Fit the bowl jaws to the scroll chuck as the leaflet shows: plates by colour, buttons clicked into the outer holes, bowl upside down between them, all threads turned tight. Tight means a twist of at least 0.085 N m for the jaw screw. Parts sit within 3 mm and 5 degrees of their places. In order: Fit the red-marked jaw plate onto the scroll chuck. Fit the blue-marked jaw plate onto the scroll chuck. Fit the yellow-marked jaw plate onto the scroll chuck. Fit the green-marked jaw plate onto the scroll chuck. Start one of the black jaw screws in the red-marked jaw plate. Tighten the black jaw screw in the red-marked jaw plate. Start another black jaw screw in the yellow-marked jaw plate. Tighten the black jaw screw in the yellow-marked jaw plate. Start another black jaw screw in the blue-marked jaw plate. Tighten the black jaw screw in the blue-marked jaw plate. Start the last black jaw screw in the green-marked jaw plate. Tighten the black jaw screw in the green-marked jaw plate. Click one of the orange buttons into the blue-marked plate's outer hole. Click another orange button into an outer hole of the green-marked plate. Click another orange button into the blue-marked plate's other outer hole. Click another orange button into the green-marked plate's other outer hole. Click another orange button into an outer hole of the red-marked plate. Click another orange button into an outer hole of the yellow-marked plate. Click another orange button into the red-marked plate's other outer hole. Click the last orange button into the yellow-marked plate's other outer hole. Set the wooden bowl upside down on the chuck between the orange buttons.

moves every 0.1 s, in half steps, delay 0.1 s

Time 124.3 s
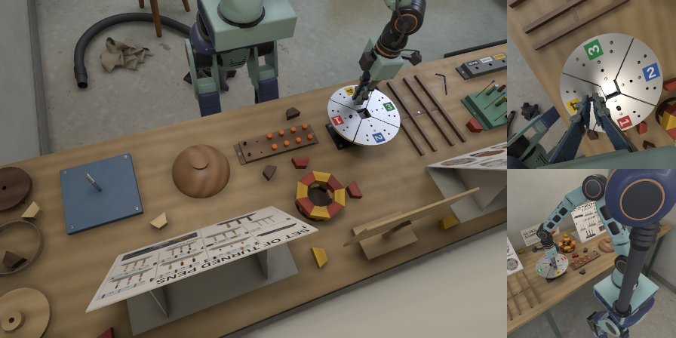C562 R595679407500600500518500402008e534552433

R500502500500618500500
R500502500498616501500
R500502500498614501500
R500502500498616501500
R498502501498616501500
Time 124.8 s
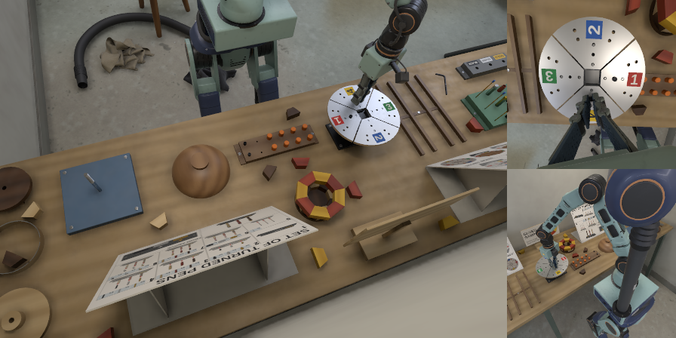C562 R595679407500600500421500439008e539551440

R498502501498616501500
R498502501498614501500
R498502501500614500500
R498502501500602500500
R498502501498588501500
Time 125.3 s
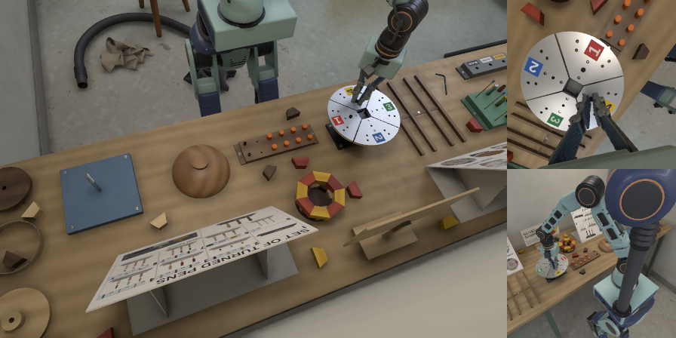C562 R595679407500600500414500550008e543550446

R498502501498580501500
R498502501498578501500
R500502500500578500500
R500502500501574502500
R500502500501546502500
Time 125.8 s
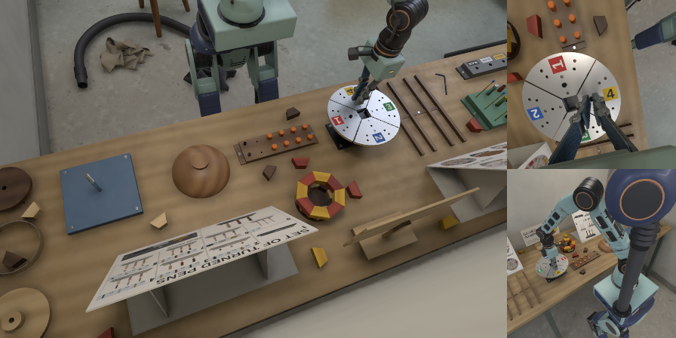C562 R595679407500600500474500596008e546551451

hold
hold
R498500501
R498498501500500500512
hold
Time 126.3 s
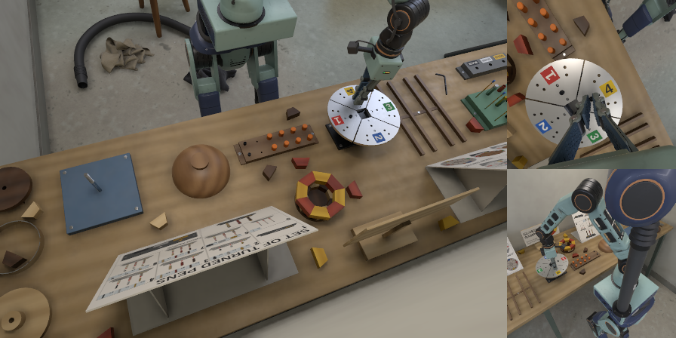C562 R595679407500600500494500600008e547551452

hold
hold
hold
hold
R489482496500490500500
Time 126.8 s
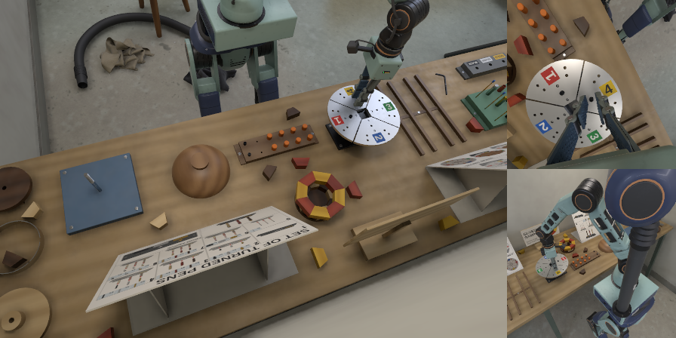C562 R594679407500600500494500600020e547551452

R474468490500474500500
R443476480500442500500
R416492470500414500500
R400500464502400499500
R398500463502398499500
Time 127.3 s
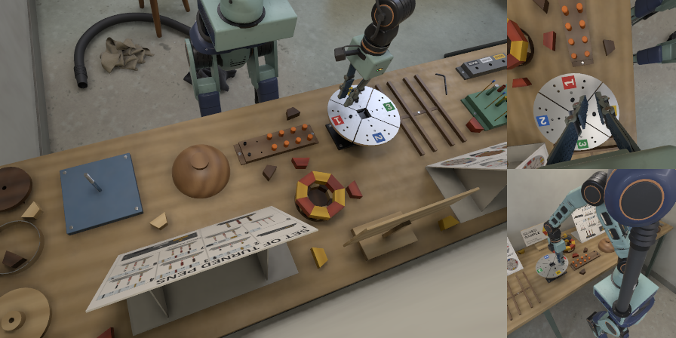C562 R580675402500600499448500585020e538547451

R398500465501398502500
R401500466501398502500
R403500465500400500500
R400500464500400500500
R399498465501398502500
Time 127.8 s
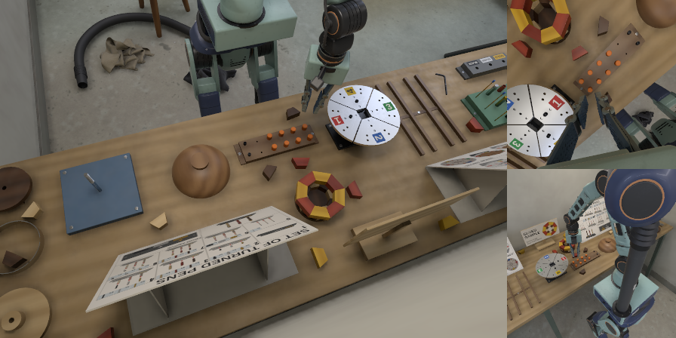C562 R556675393501600500401501517020e523543447

R401500466501398502500
R399500465501396502500
R401504466500400500500
R403516465500402500500
R408534467499406503500
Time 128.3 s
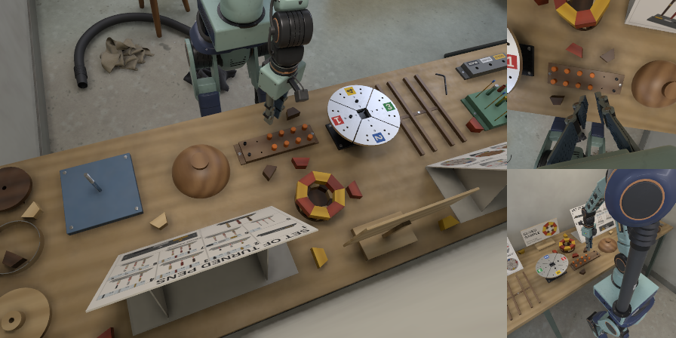C562 R526675383501600500435501424020e512543443

R424560473499422503500
R448580482498446501500
R474582490498470501500
R489568496498488501500
R497554499
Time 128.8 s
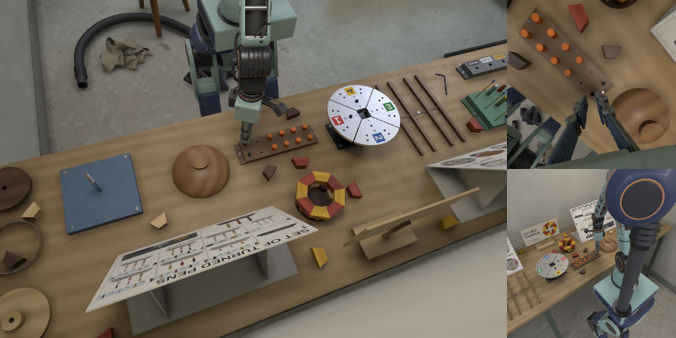C562 R511693377500600500482500402020e505549427

R500538500
R500520500
R500506500500500500500
hold
hold
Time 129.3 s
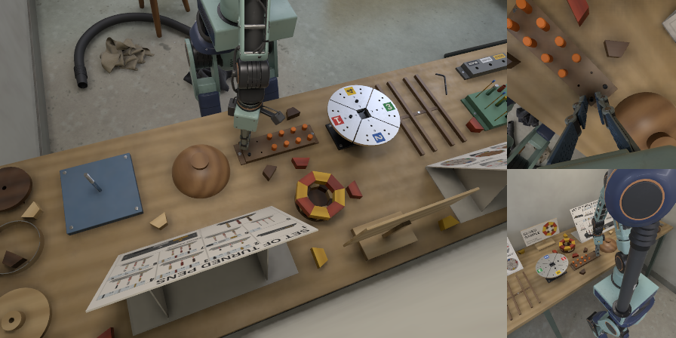C562 R511700377500600500483500401020e505554420

hold
hold
hold
R500500500500500500480
hold
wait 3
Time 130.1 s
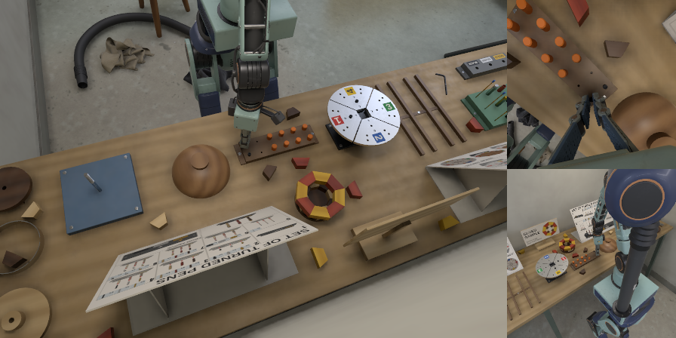C562 R511700377500600500483500401009e505554420

hold
hold
hold
R500472500
R503444501
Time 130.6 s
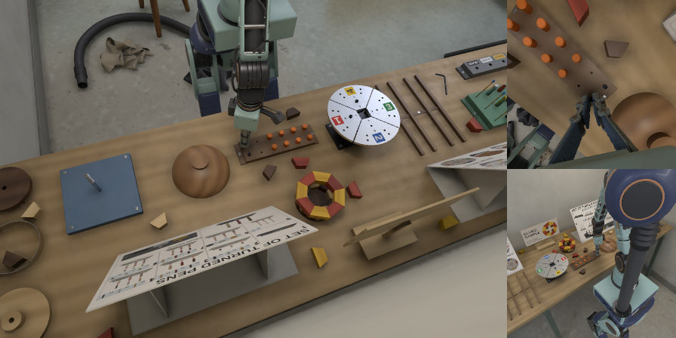C562 R511699377500600500483500401008e505554420

R510418502500496500500
R521406502501488502500
R543408503501476502500
R566424505502466499500
R587446507502456499500
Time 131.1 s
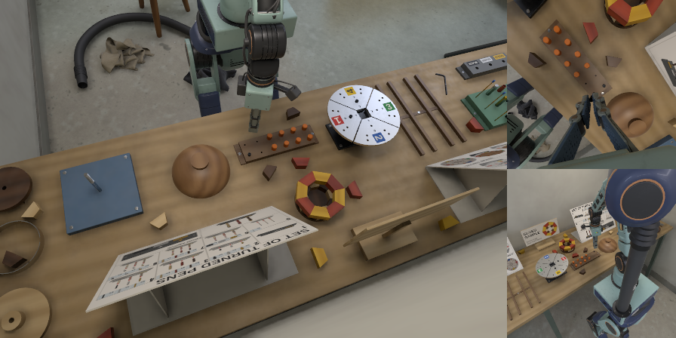C562 R518677378499600499495499400008e506545437

R599468510502448499500
R605486510500444500500
R608498511500444500500
R607502509502446499500
R608500511501444497500
